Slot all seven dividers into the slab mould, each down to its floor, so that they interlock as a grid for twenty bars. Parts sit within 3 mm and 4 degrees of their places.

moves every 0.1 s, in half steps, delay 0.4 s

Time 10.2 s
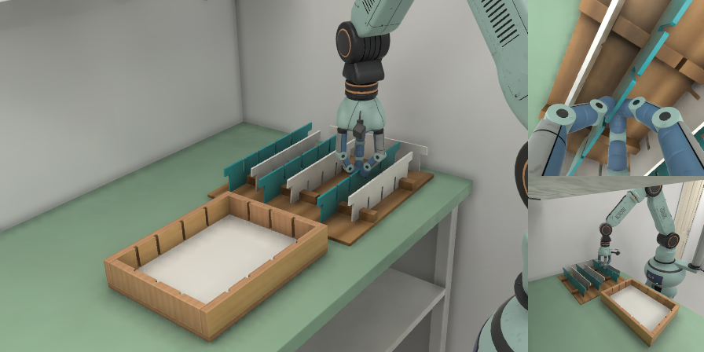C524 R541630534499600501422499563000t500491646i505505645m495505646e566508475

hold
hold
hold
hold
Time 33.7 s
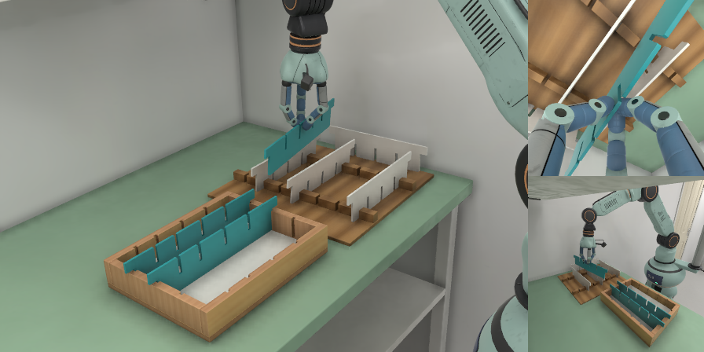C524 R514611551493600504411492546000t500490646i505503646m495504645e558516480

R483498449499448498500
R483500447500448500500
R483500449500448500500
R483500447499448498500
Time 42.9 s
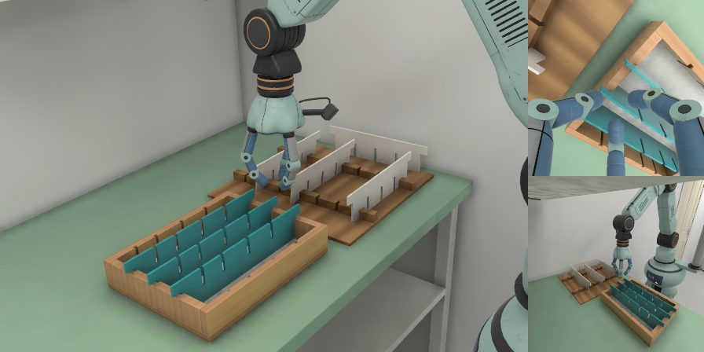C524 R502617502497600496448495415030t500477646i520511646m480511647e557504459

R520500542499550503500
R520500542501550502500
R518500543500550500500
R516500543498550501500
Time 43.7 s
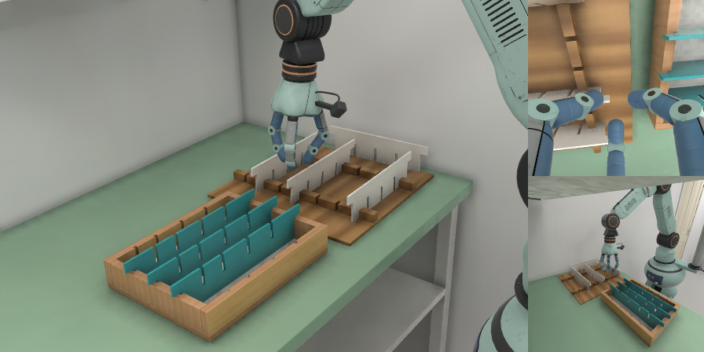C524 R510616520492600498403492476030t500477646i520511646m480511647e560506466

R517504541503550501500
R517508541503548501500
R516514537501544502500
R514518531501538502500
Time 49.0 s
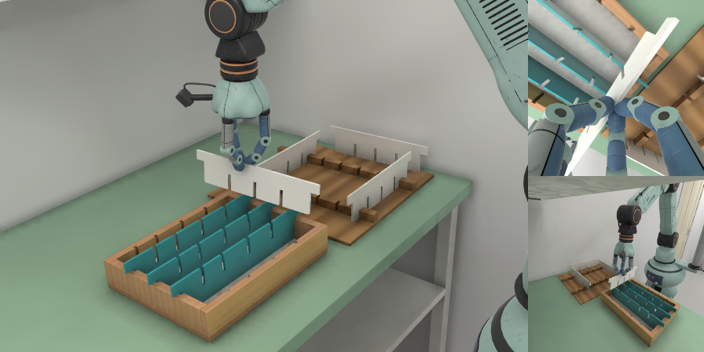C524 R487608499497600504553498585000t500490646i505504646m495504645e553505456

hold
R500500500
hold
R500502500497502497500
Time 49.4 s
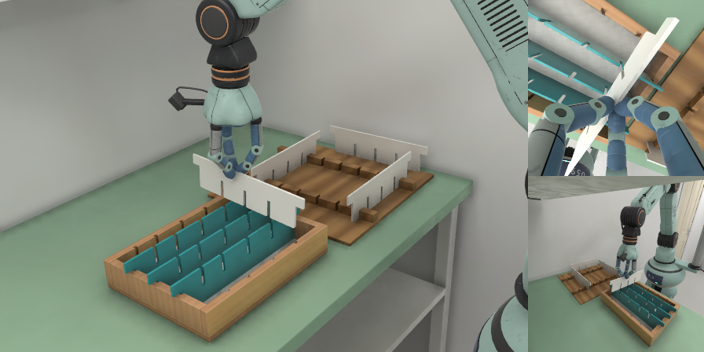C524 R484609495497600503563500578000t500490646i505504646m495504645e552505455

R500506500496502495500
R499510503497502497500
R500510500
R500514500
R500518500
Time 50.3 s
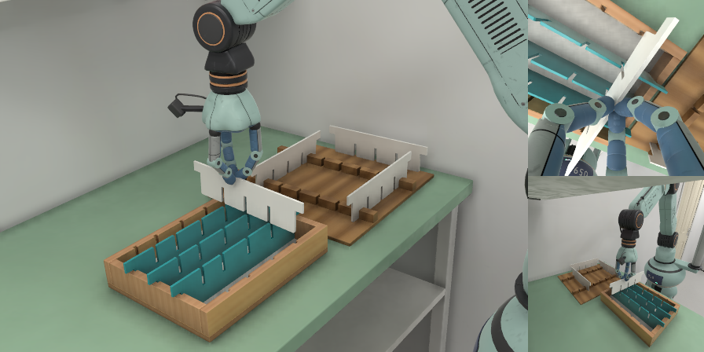C524 R484612495499600501564500577000t500490646i505504646m495504645e550507456

R502508499
R501506497
R502506499499500496500
R498508501496500495500
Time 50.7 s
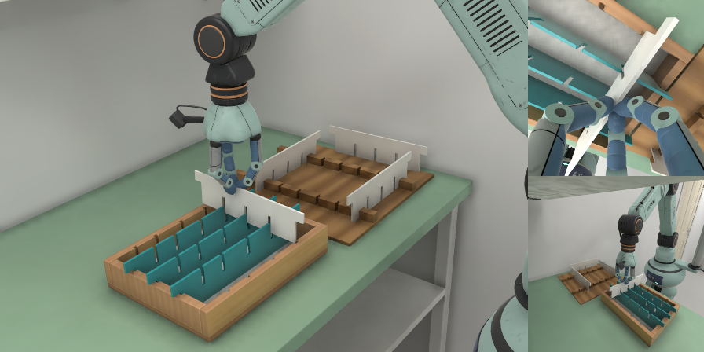C524 R484617495499600501564500577000t500490646i505504646m495504645e548508457

R497510503496500495500
R497512503497500497500
R498516501
R498520501
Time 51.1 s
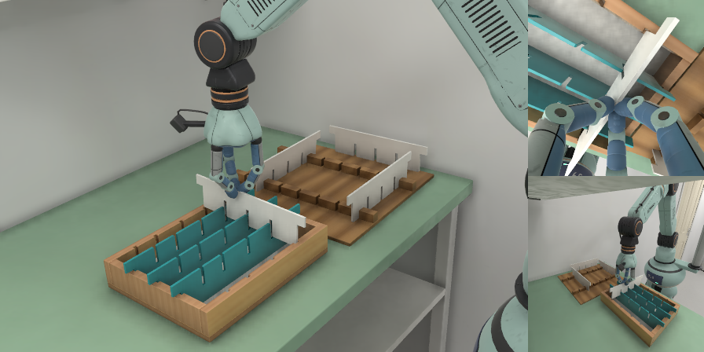C524 R485618495501600500564500577000t500490646i505504646m495504645e547509458

R500524500
R500524500
R500522500
R500518500
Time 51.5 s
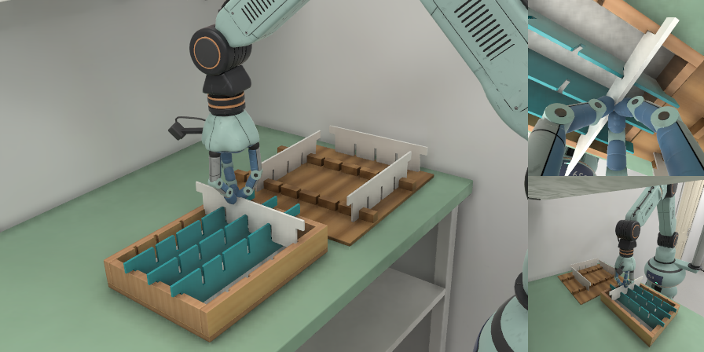C524 R484622495502600498564500577000t500490646i505504646m495504645e545511459

R500512500
R500506500
hold
R500502500
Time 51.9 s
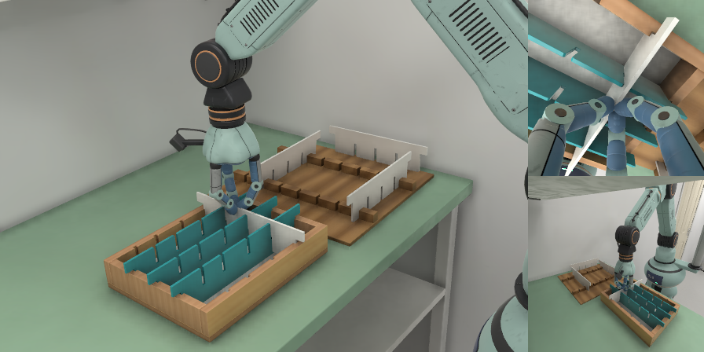C524 R484627495502600498564500577000t500490646i505504646m495504645e543513461

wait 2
Rt500514492i483490487m518489487
R500498500t500500501i499500500m501500500
R500490500t500498500i502501500m498501500
R501480502t500496500i503502500m497502500
R504466505t500490499i510505500m490505500
R510458511t500487499i511506500m488506500
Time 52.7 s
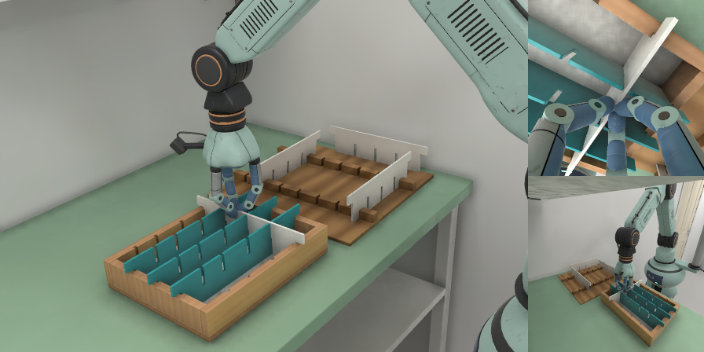C524 R484628495502600498564500577000t500490646i506504646m495504646e542514461

R524464530502500499500t500493500i510505500
R537472551
R554484571501498497500
R566492586503498497500m498500500
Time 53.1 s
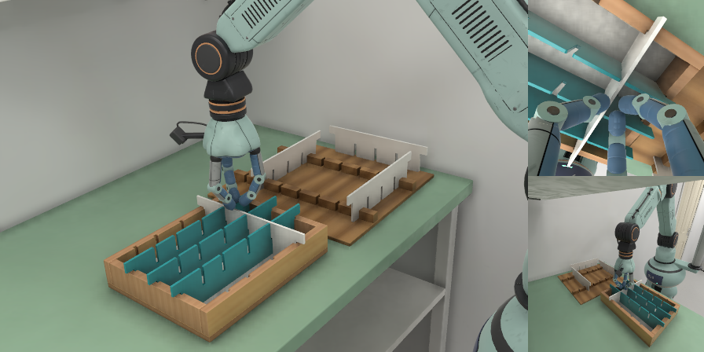C524 R485622496502600498564500577014t500482646i512508646m489508646e544512460

R572498592
R572500594504498499500
R574500594506498498500
R574498594
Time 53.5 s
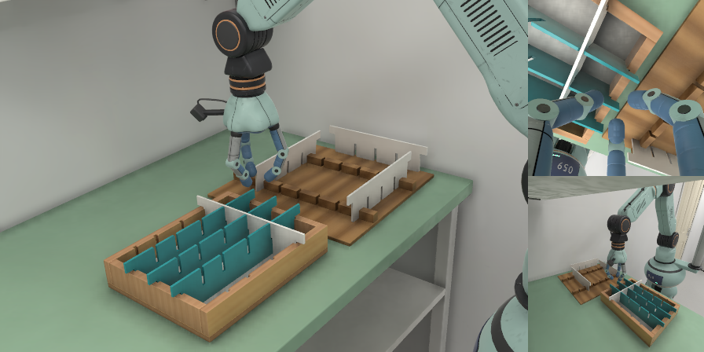C524 R494617508503600499563499577029t500477646i519511646m481511646e549509462

R572498592504500499500
R572500592506500498500
R572500592
R574500594503498497500
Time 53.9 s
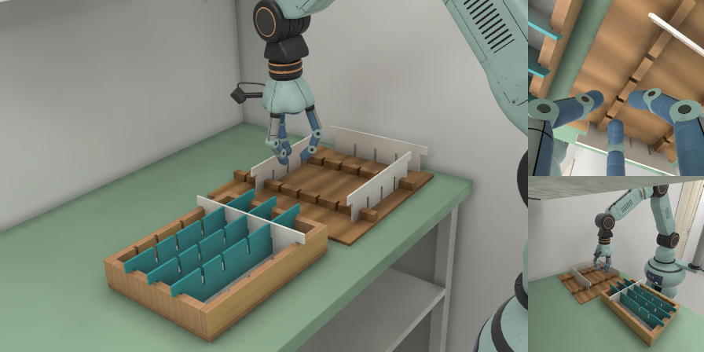C524 R511617529504600502562496578029t500477646i519511646m480511646e555510469

R572500594505498496500
R571502591
R566506586504498499500
R561510577504498499500
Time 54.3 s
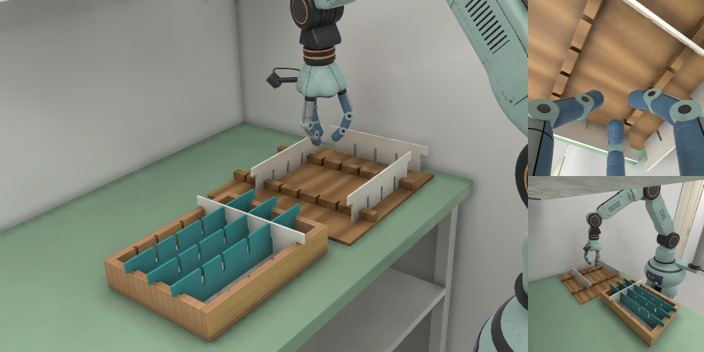C524 R527616549504600504562494578029t500477646i519511646m480511646e560513478

R547514562506500498500
R536518545
R522514529
R514510517
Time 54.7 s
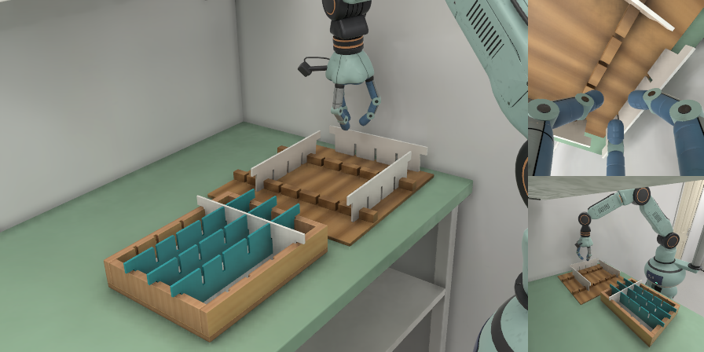C524 R543617569506600506561492579029t500477646i519511646m480511646e564520489

R504504507
R501502502
hold
hold
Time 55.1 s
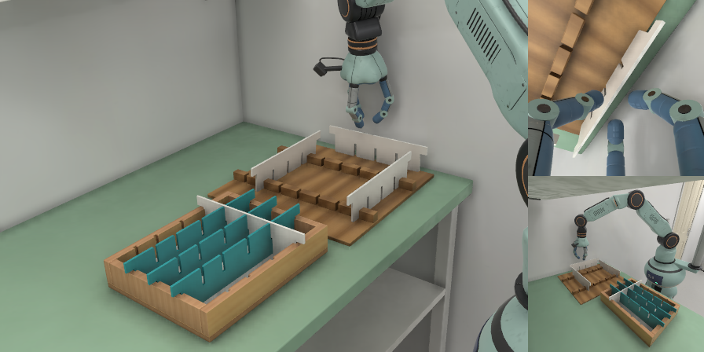C524 R550620578506600507561490579029t500477646i519511646m480511646e567525496

R501516502t500504500i496498500m503498500
R501532504501500502500
R501536504t500504500i496498500m503498500
R501528502t500504500i496497500m504498500
R499520498t500504500i496497500
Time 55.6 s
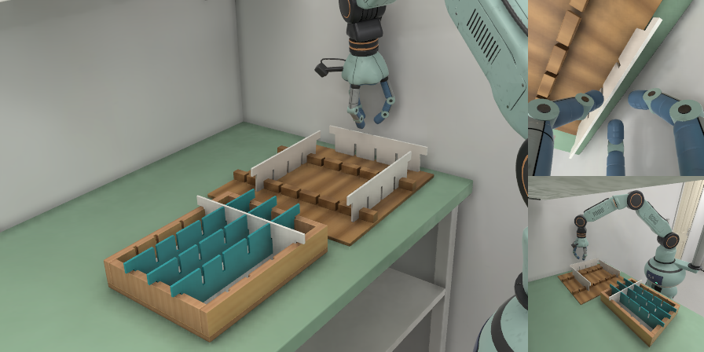C524 R550621578506599508561490578029t500477646i519511646m480511646e568526496

R499512498t500504500i496497500m504498500
Rt500504500i496498500m504498500
Rt500504500i496498500m504498500
R500500500t500504500i496498500m504498500
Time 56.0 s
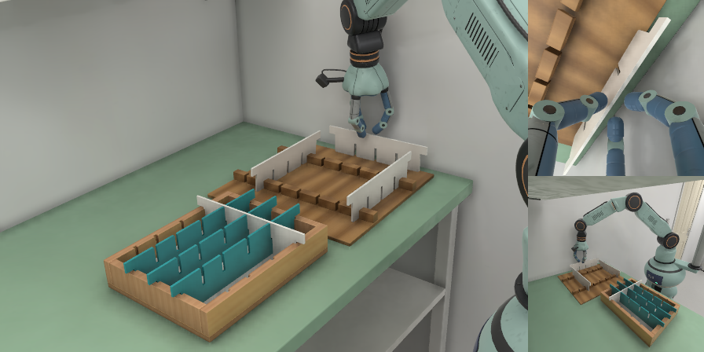C524 R551627579506600508561490578020t500482646i515509646m484509646e567529498

Rt500505500i496497500m504498500
Rt500499500i495497500m504498500
Ri495496500m499500500
Rt500507496i493495495m506496496
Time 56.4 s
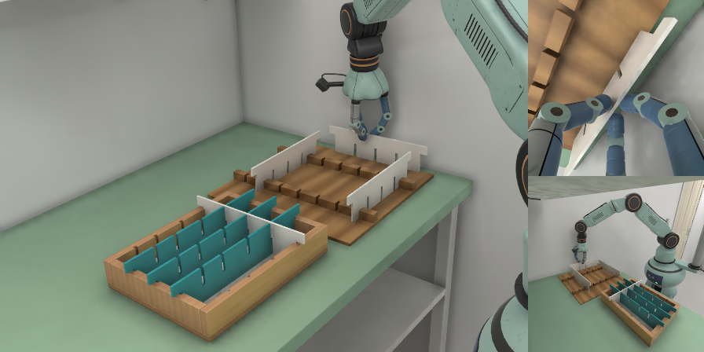C524 R551629579506600508561490578010t500487646i511506647m488507646e567529499

Rt500519490i481488484m519488486
R500492500t500528483i471482472m530483475
R500480500t500529481i470481470m531482472
R500464500
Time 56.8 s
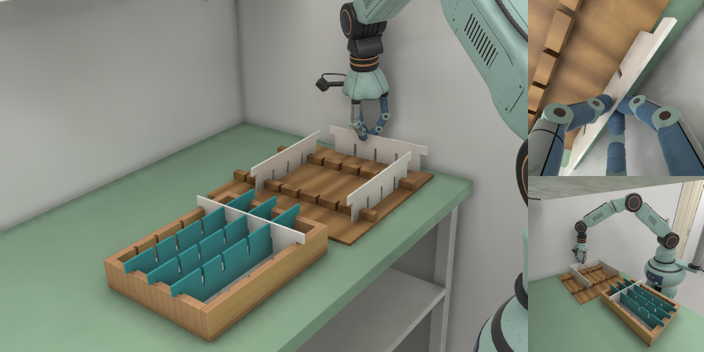C524 R551629579506600508561490578005t500487647i507505648m491506647e567529499

R500452500
R496444495
R489438487
R476446470
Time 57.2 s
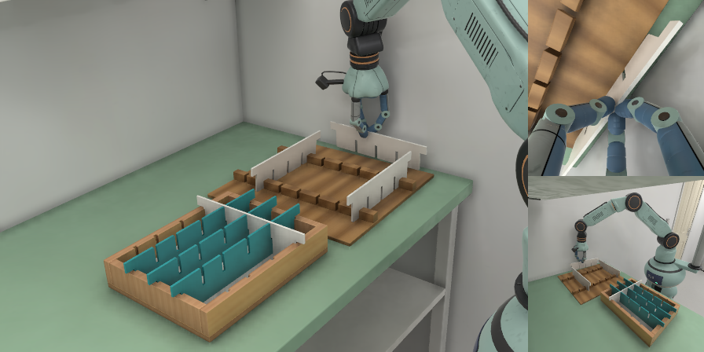C524 R551627579506600508561490578000t500491646i504505645m494504645e567528498

R464456455
R451468438498500501500
R442480424497500503500
R438490417
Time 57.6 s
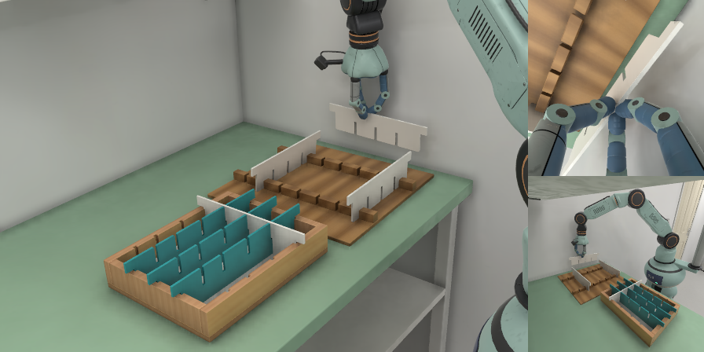C524 R550615578505599508561490578000t500491646i504505645m494505645e568523494

R435496416499502503500
R433498416497502503500
R433498415
R434498414497500503500
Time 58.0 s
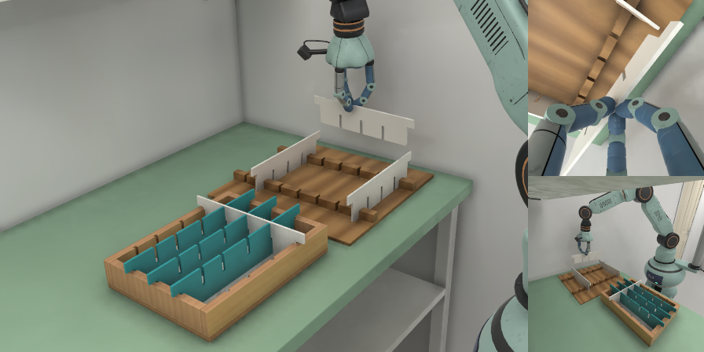C524 R539608565504600508561491579000t500491646i504505645m494505645e565515484

R434498414
R434500414497500503500
R433500416
R433500415497500503500
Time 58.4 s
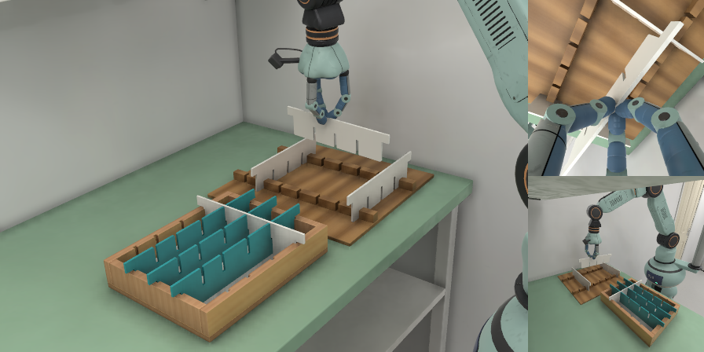C524 R524607546503600507562493578000t500491646i504505645m494505645e562509474

R434498414
R434498414497502503500
R433500415497502503500
R433500416497500503500
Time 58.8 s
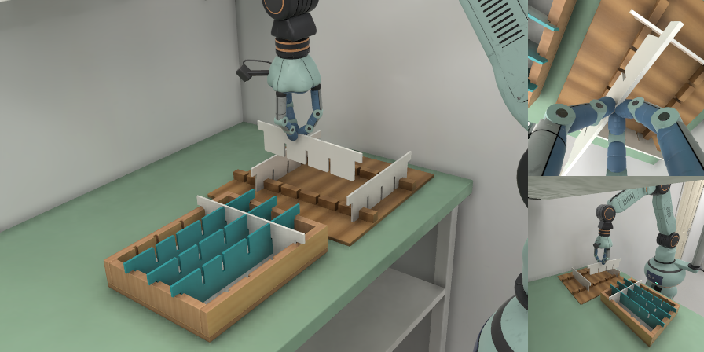C524 R509607527501600506562494578000t500491646i504505645m494505645e559506465

R435500416497500503500
R441502420
R446504429499500503500
R454506441497500503500
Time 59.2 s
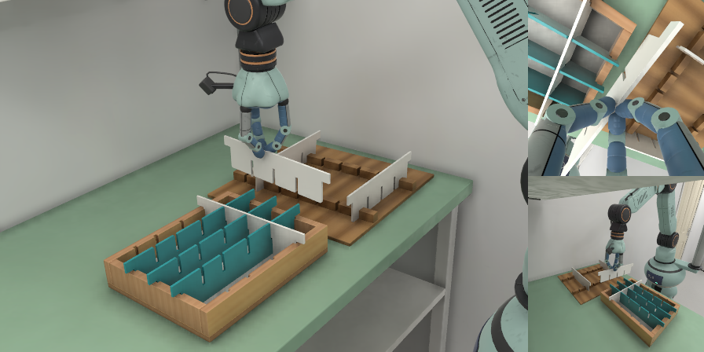C524 R494607508500600505563497578000t500491646i504505645m494505645e555505458

R465508457497500503500
R478506471499500503500
R488504483
R495502491
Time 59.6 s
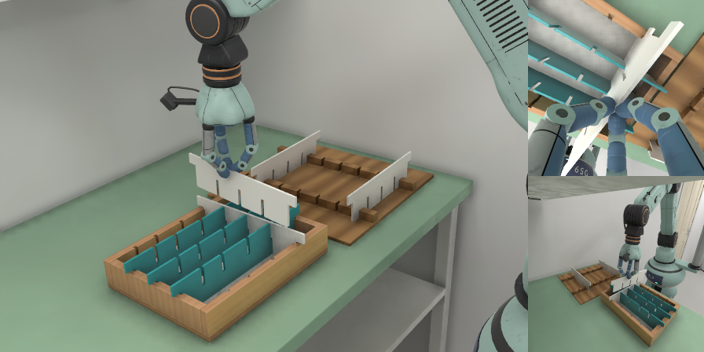C524 R481608491498600504563498578000t500491646i504505645m494505645e550505453

hold
hold
hold
R501504502497496499500
